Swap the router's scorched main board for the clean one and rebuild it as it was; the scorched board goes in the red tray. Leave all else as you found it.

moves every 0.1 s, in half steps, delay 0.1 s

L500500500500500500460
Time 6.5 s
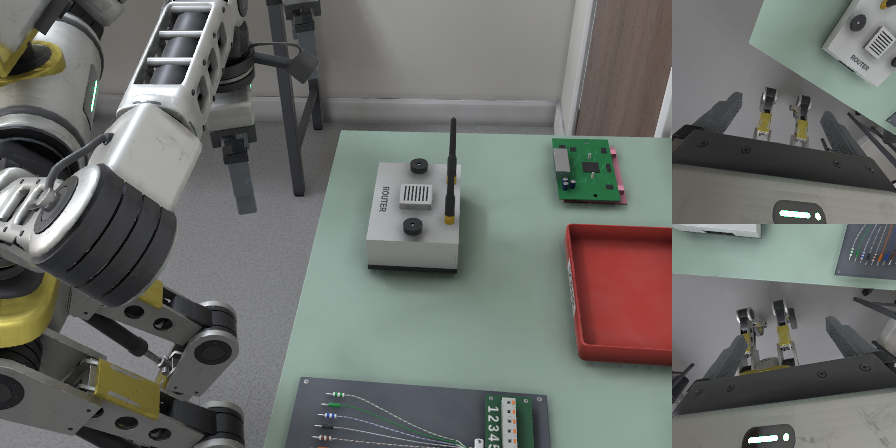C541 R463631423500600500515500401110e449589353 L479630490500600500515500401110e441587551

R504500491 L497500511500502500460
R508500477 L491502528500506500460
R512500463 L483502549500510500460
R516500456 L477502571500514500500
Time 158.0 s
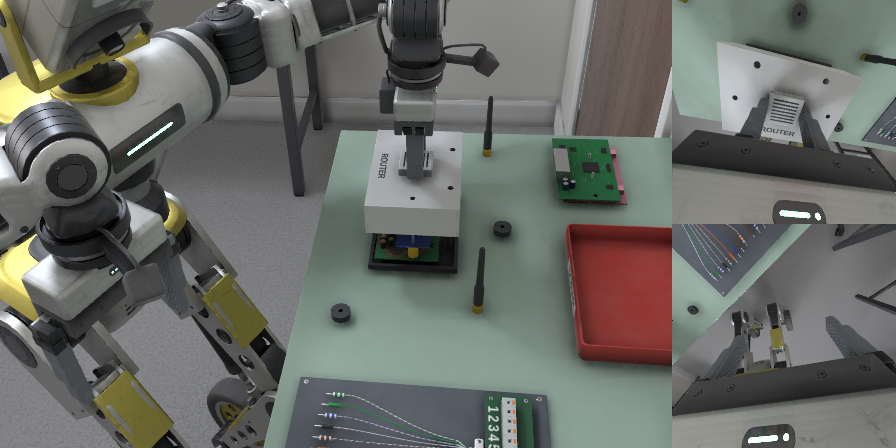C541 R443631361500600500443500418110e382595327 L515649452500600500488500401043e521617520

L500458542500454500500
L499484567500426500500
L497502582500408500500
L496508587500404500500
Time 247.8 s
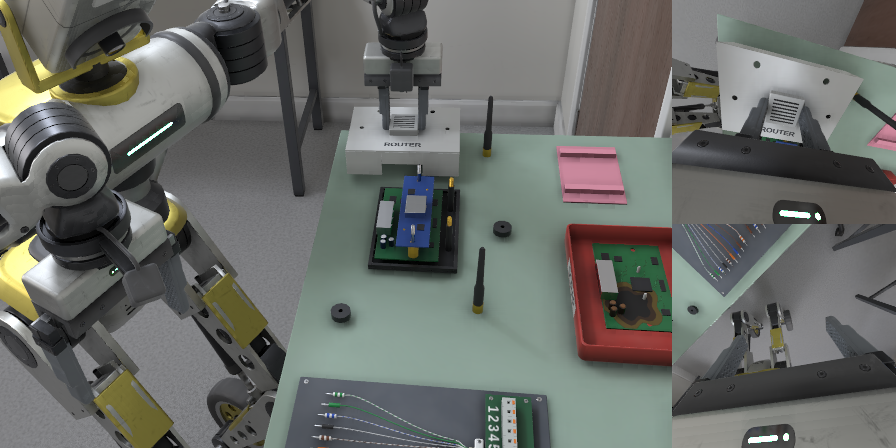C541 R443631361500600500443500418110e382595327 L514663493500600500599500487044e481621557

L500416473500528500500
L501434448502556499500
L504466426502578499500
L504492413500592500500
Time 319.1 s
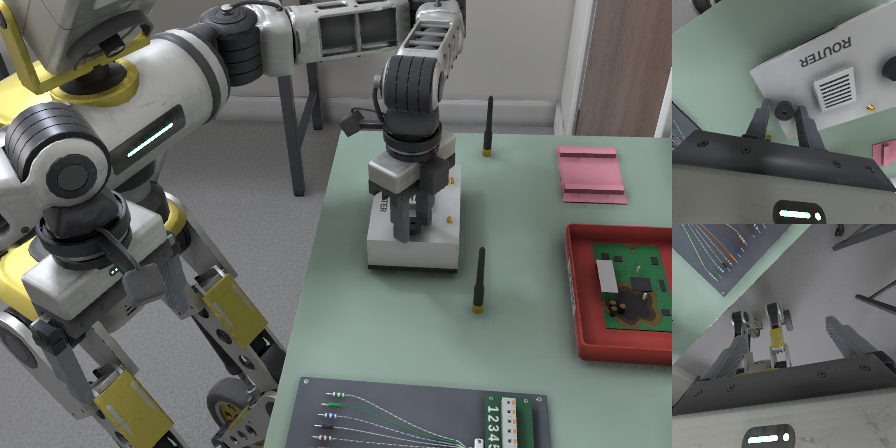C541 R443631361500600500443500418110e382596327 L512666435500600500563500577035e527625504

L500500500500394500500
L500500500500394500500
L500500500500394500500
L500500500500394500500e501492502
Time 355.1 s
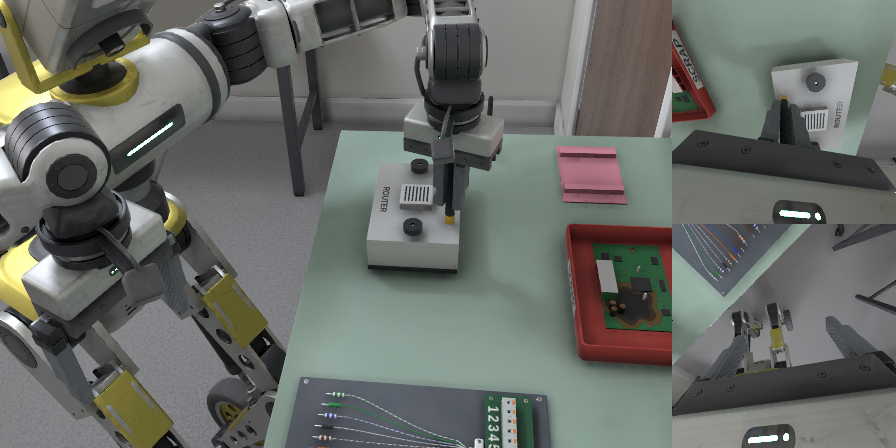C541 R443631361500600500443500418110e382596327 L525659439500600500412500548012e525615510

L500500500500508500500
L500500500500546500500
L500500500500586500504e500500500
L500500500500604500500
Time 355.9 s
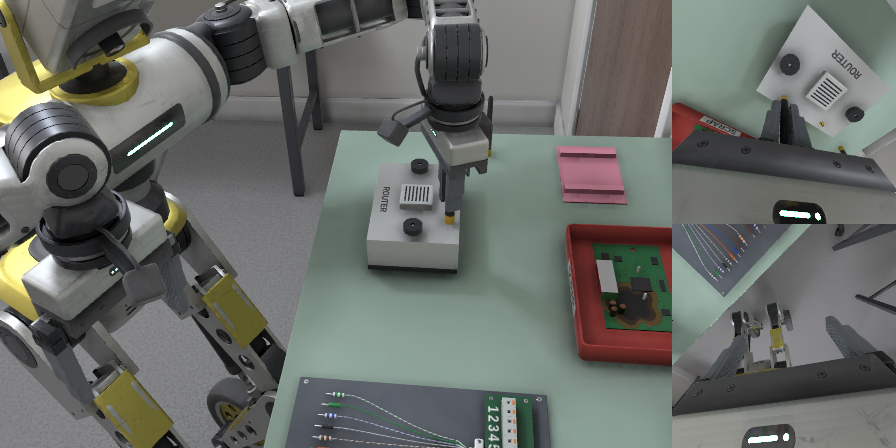C541 R443631361500600500443500418110e382596327 L525659439500600500487500599012e525616510

L500500500500606500500
L500500500500606500500
L500500500500608500500
L500500500500608500500
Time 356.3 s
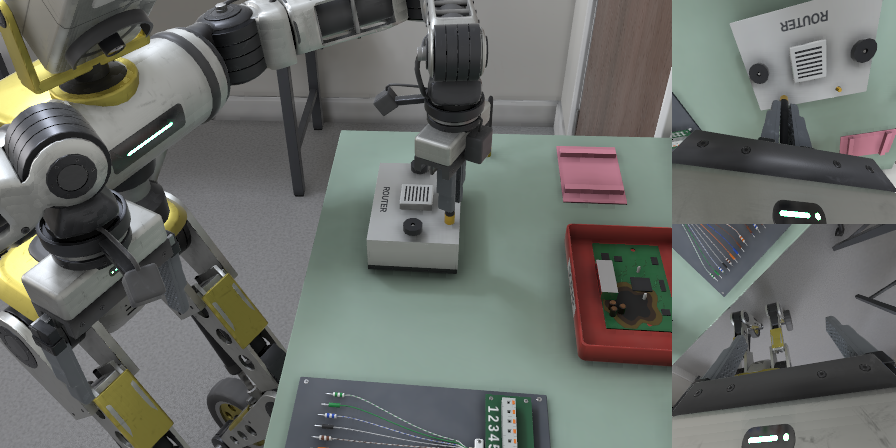C541 R443631361500600500443500418110e382596327 L525659439500600500564500577012e525617510

L500500500500606500500e500500500
L500500500500606500500
L500500500500608500500
L500500500500608500500
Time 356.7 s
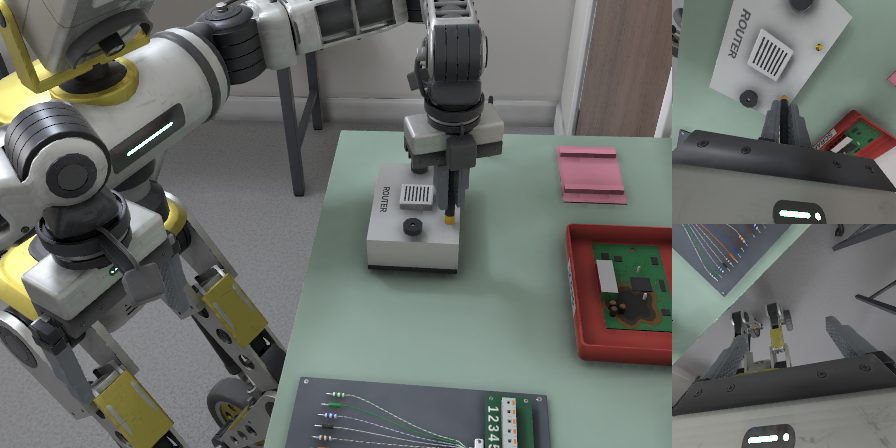C541 R443631361500600500443500418110e382596327 L525659439500600500600500496012e525618510

L500500500500606500500
L500500500500606500500e499498504
L500500500500608500500
L500500500500608500500
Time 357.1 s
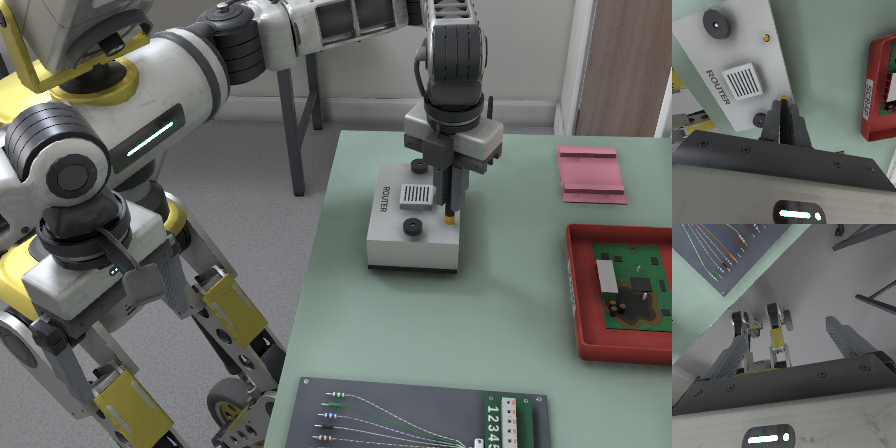C541 R443631361500600500443500418110e382596327 L525659439500600500566500425012e525618510

L500500500500606500500
L500500500500606500500
L500500500500608500500
L500500500500608500500e499498504
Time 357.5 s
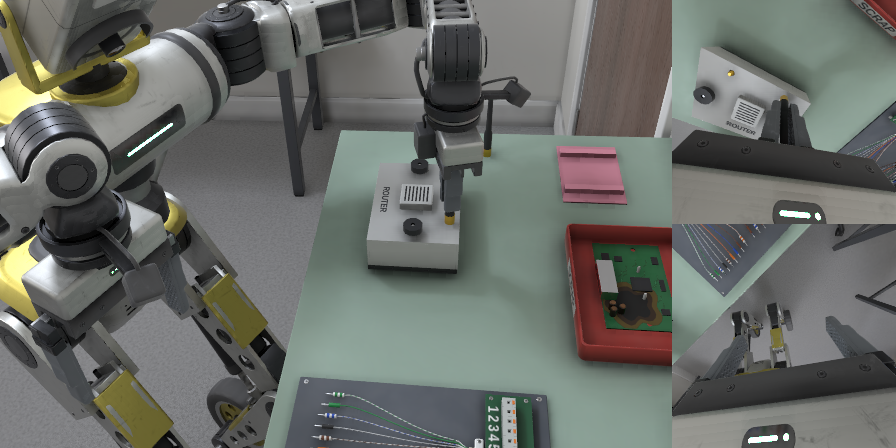C541 R443631361500600500443500418110e382596327 L525659439500600500490500400012e525620509

L500500500500606500500
L500500500500606500500
L500500500500600500500
L500500500500562500500
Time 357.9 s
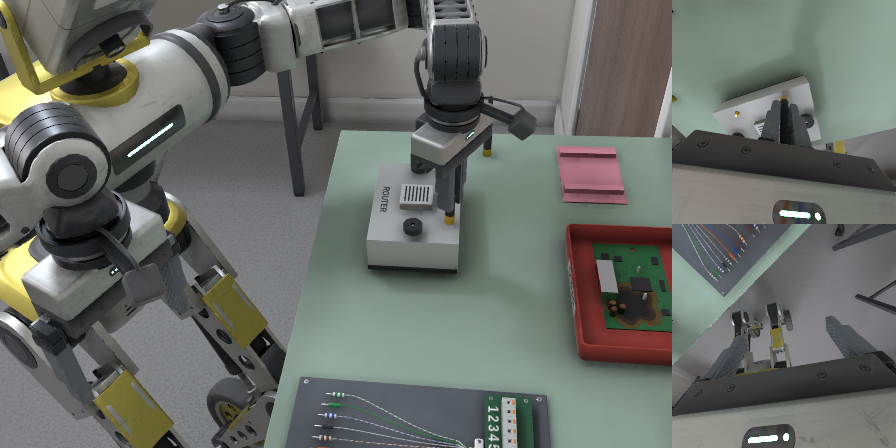C541 R443631361500600500443500418110e382596327 L525659439500600500428500431012e525620510

L500500500500522500500
hold
hold
L500500500500500500511
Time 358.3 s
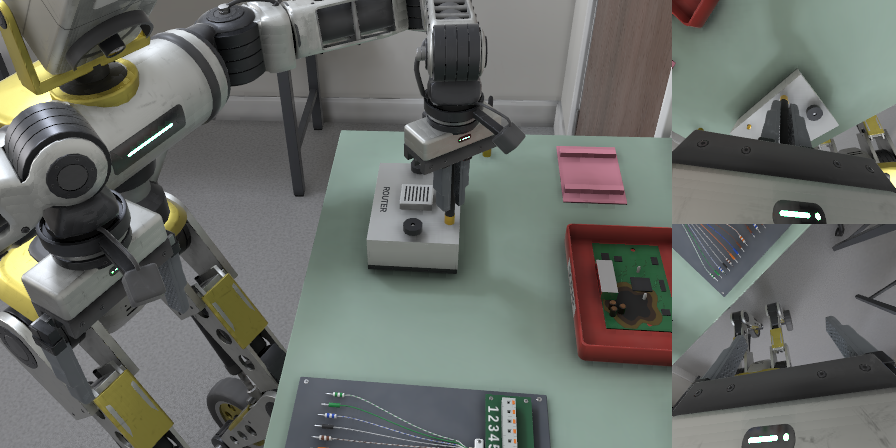C541 R443631361500600500443500418110e382596327 L525659439500600500411500454012e525620509

hold
hold
hold
L500500500500492500500
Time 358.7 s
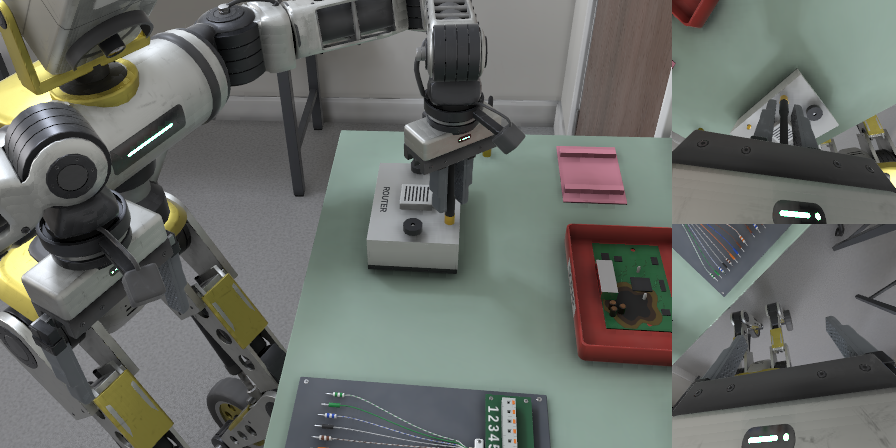C541 R443631361500600500443500418110e382596327 L525659439500600500411500454023e525620509

L500500500500454500500
L500500500500416500500
L500500500500398500500e499494504
L500500500500394500500
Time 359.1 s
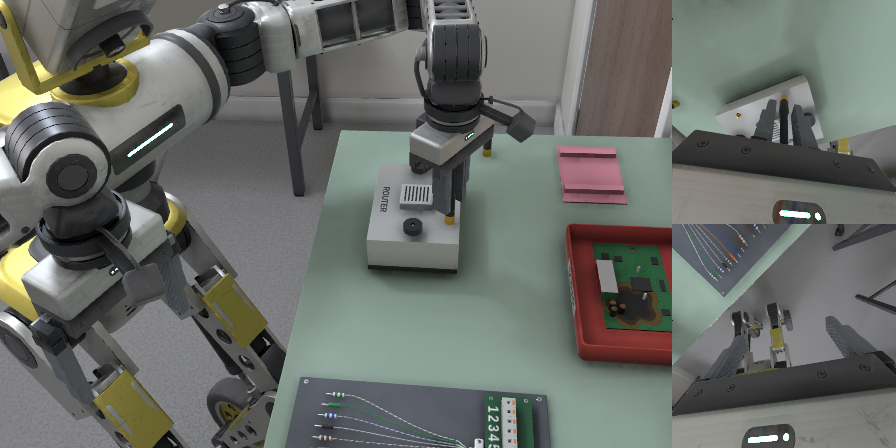C541 R443631361500600500443500418110e382596327 L525659439500600500439500421023e525620509

L500500500500394500500
L500500500498394501500
L500500500498394501500e498490501
L500500500500394500500
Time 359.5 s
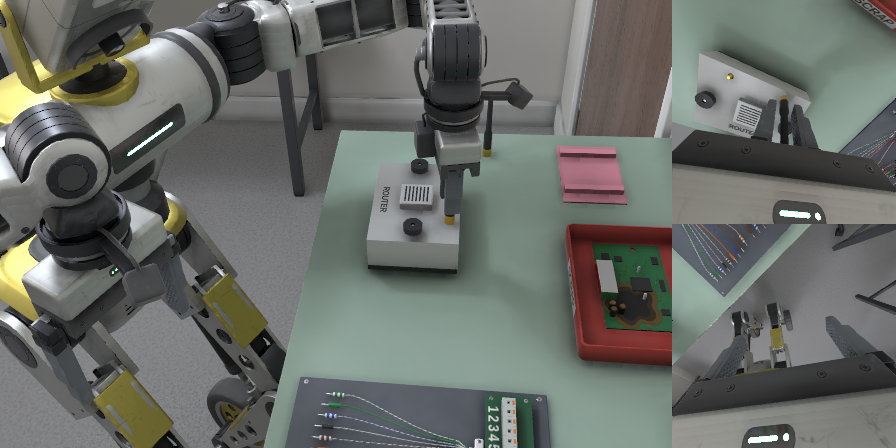C541 R443631361500600500443500418110e382596327 L525659439500600500515500401023e525619510

L500500500500394500500
L500500500500396500500
L500500500500394500500
L500500500500394500500
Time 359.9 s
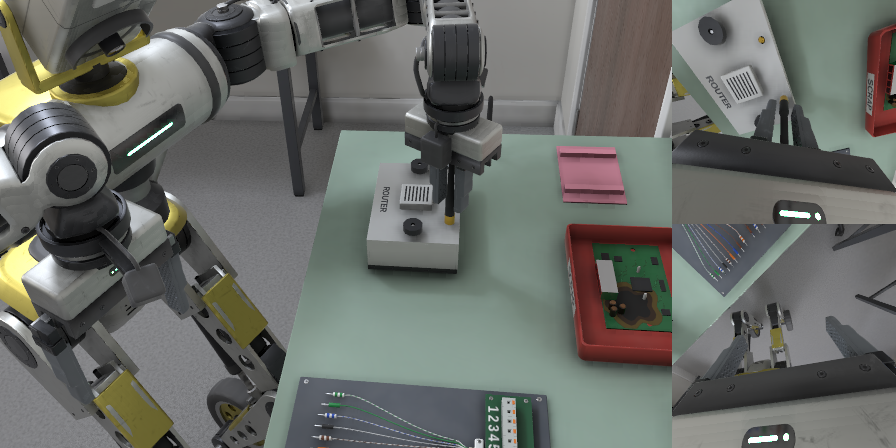C541 R443631361500600500443500418110e382596327 L525659439500600500587500451023e525618510

L500500500500394500500
L500500500500394500500e499494504
L500500500498394501500
L500500500498394501500
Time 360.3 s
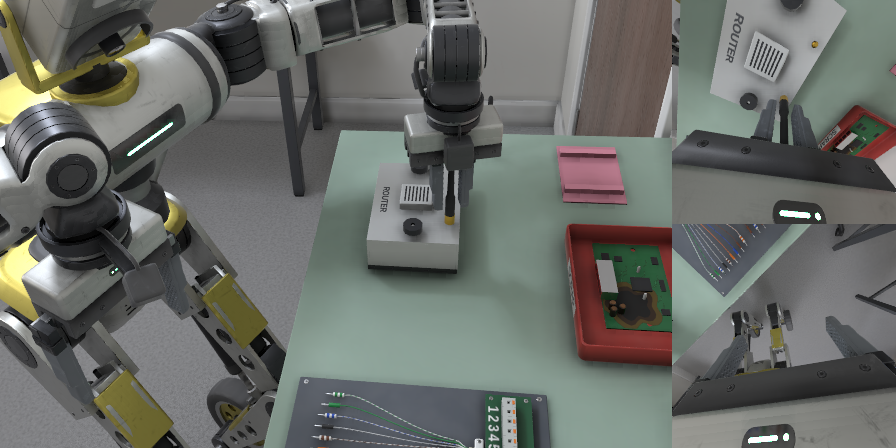C541 R443631361500600500443500418110e382596327 L525659439500600500598500519023e525618510

L500500500500396500500
L499500498500396500500e499488498
L499500498500394500500
L500500500500394500500
